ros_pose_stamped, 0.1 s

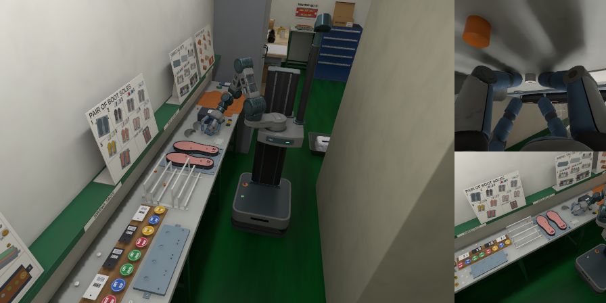R 182 -445 881, 65 -36 -67, 76 39 53, 42, tips 0 -30 157, 30 0 157, 0 32 157, -32 0 158. Base. Camera 1790 -31 1855, -82 -14 -56, -20 98 5
pose: {position: {x: 0.1815, y: -0.4453, z: 0.8805}, orientation: {x: 0.551, y: 0.728, z: 0.057, w: 0.404}}
gripper: {position: 0.0423}
thumb: {thumb_x: 0.0000, thumb_y: -0.0295, thumb_z: 0.1570}
index: {index_x: 0.0295, index_y: 0.0000, index_z: 0.1570}
middle: {middle_x: 0.0000, middle_y: 0.0318, middle_z: 0.1574}
ring: {ring_x: -0.0321, ring_y: 0.0000, ring_z: 0.1577}
base: {forward: 0.0000, left: 0.0000, turn_left: 0.000}

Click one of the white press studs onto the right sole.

pose: {position: {x: 0.1817, y: -0.4448, z: 0.8781}, orientation: {x: 0.553, y: 0.728, z: 0.058, w: 0.402}}
gripper: {position: 0.0208}
thumb: {thumb_x: 0.0000, thumb_y: -0.0195, thumb_z: 0.1580}
index: {index_x: 0.0185, index_y: 0.0000, index_z: 0.1580}
middle: {middle_x: 0.0000, middle_y: 0.0198, middle_z: 0.1574}
ring: {ring_x: -0.0201, ring_y: 0.0000, ring_z: 0.1576}
base: {forward: -0.0002, left: 0.0000, turn_left: 0.000}
